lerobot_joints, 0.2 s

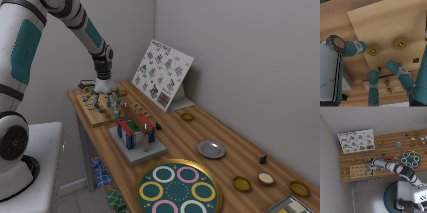R joints -64 36 97 0 46 28, 308 507 891, 0 0 -100, 81 59 0, 47, tips 0 -32 146, 113 -37 129, 18 25 147, -18 25 146, -113 -37 129. Torso joints 665. Base. Camera 282 -432 1416, 25 84 -49, 96 -27 3
{"j1.pos": -63.8, "j2.pos": 36.3, "j3.pos": 97.0, "j4.pos": 0.2, "j5.pos": 46.4, "j6.pos": 27.5, "grip.pos": 30, "thumb_x.pos": 0.0, "thumb_y.pos": -32.0, "thumb_z.pos": 146.2, "index_x.pos": 113.0, "index_y.pos": -36.8, "index_z.pos": 128.9, "middle_x.pos": 18.4, "middle_y.pos": 25.4, "middle_z.pos": 146.8, "ring_x.pos": -18.5, "ring_y.pos": 25.4, "ring_z.pos": 146.2, "little_x.pos": -112.6, "little_y.pos": -36.7, "little_z.pos": 129.4, "t1.pos": 665.1, "forward.pos": 0.0, "left.pos": 0.0, "turn_left.pos": 0.0}

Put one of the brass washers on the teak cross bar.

{"j1.pos": -63.8, "j2.pos": 36.3, "j3.pos": 97.1, "j4.pos": 0.4, "j5.pos": 46.2, "j6.pos": 27.4, "grip.pos": 30, "thumb_x.pos": 0.0, "thumb_y.pos": -32.2, "thumb_z.pos": 146.0, "index_x.pos": 112.9, "index_y.pos": -36.9, "index_z.pos": 129.0, "middle_x.pos": 17.8, "middle_y.pos": 24.4, "middle_z.pos": 146.8, "ring_x.pos": -18.3, "ring_y.pos": 25.1, "ring_z.pos": 146.2, "little_x.pos": -112.6, "little_y.pos": -36.8, "little_z.pos": 129.5, "t1.pos": 665.1, "forward.pos": -0.1, "left.pos": 0.2, "turn_left.pos": 0.0}
